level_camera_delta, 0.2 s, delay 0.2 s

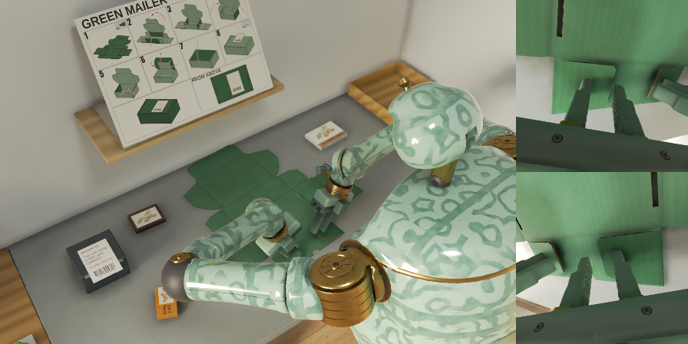R 144 1193 992, -34 90 -26, 71 43 56, 26. L 64 1195 925, 32 91 26, 72 -41 55, 26. Base. Camera 1982, -1 70 71, 100 2 0

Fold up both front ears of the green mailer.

R511471509497500504516 L494469495502499496518 B500500500
